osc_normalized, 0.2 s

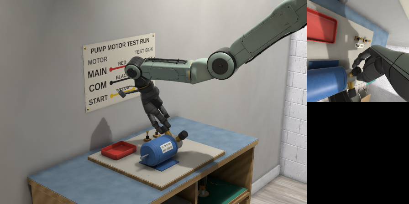R 619 -9 121, -68 18 -71, 36 -76 -54, 0, tips 3 42 148, 35 70 150, 8 53 91, -13 48 82. Base. Camera -63 1484 751, 42 -86 -30, -90 -44 0

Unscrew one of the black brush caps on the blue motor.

[0.000, 0.000, 0.000, 0.000, 0.000, 0.000, 0.96, -0.048, -0.064, 0.009, 0.038, 0.066, 0.018, 0.000, 0.000, 0.000, 0.000, 0.000, 0.000, 0.000, 0.000, 0.000]
